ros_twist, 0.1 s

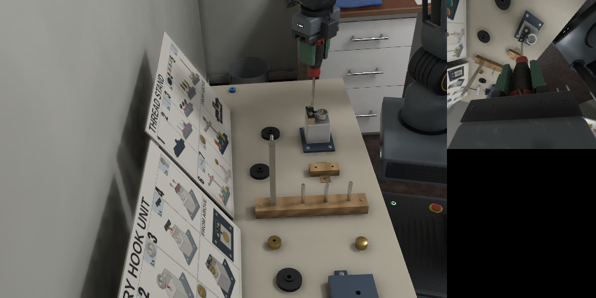R 371 250 259, 1 1 -100, -60 -80 -2, 32. Base. Camera 289 1244 807, 24 -74 -63, -97 -24 -8

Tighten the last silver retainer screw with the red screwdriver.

twist: {linear: {x: 0.002, y: 0.001, z: -0.016}, angular: {x: 0.00, y: 0.00, z: 0.00}}
gripper: {position: 0.022}
cmd_vel: {linear: {x: 0.000, y: 0.000}, angular: {z: 0.00}}
